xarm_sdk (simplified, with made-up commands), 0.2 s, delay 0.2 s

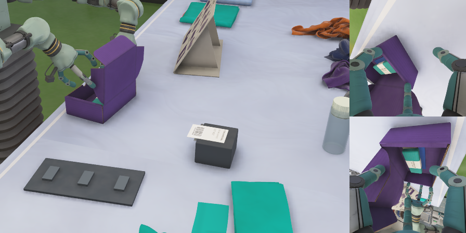R 502 -47 941, 43 46 -78, -71 70 2, 101, tips 0 -60 147, 50 29 147, -50 29 147. L 531 175 869, -5 -42 -91, 9 90 -42, 114, tips 0 65 147, 56 -33 146, -56 -32 146. Base. Camera 1204 -1349 1656, -24 82 -51, 95 30 3
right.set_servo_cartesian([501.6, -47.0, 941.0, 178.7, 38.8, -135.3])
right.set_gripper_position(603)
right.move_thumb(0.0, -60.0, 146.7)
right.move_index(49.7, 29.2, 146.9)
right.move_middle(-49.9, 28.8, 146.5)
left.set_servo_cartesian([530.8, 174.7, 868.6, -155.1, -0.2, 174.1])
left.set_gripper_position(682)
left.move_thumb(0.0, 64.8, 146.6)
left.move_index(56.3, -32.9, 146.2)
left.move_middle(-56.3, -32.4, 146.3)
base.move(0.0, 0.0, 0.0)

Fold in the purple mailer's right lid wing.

right.set_servo_cartesian([492.1, -112.6, 951.0, 172.2, 32.4, -138.3])
right.set_gripper_position(599)
right.move_thumb(0.0, -58.7, 146.7)
right.move_index(50.0, 29.4, 146.9)
right.move_middle(-50.2, 28.9, 146.5)
left.set_servo_cartesian([529.6, 173.3, 847.2, -158.2, -1.6, 173.7])
left.set_gripper_position(592)
left.move_thumb(0.0, 65.2, 146.2)
left.move_index(51.3, -18.6, 147.6)
left.move_middle(-63.1, -25.5, 146.9)
